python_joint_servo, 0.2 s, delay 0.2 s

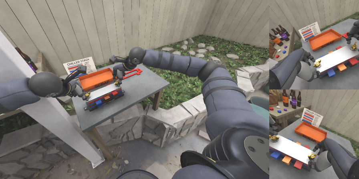R joints 87 50 -81 105 72 -61 55, 581 -138 99, -5 28 -96, 99 16 0, 22, tips 15 21 124, 15 73 125, 6 43 74, -10 40 66, -22 39 60. L joints 97 35 -93 114 58 -74 100, 543 43 102, 5 -29 -96, -99 -16 0, 21, tips 15 -22 125, 15 -72 126, 6 -43 74, -10 -40 66, -22 -39 60. Torso joints 551. Base. Camera 125 -36 468, 66 -32 -69, -43 -90 0
right.servo_j([1.521, 0.872, -1.413, 1.838, 1.255, -1.067, 0.967])
right.gripper.move(0.022)
right.move_thumb(0.015, 0.021, 0.124)
right.move_index(0.015, 0.073, 0.125)
right.move_middle(0.006, 0.043, 0.074)
right.move_ring(-0.010, 0.040, 0.066)
right.move_little(-0.022, 0.039, 0.060)
left.servo_j([1.701, 0.609, -1.618, 1.991, 1.013, -1.300, 1.739])
left.gripper.move(0.021)
left.move_thumb(0.015, -0.022, 0.125)
left.move_index(0.015, -0.072, 0.126)
left.move_middle(0.006, -0.043, 0.074)
left.move_ring(-0.010, -0.040, 0.066)
left.move_little(-0.022, -0.039, 0.060)
torso.move(0.551)
base.move(0.000, 0.000, 0.000)

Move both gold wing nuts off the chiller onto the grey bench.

right.move_thumb(0.015, 0.022, 0.124)
right.move_little(-0.021, 0.039, 0.060)
left.servo_j([1.692, 0.578, -1.618, 1.947, 1.007, -1.291, 1.730])
left.move_thumb(0.016, -0.022, 0.125)
left.move_index(0.015, -0.073, 0.126)
left.move_middle(0.006, -0.043, 0.075)
left.move_little(-0.021, -0.039, 0.060)
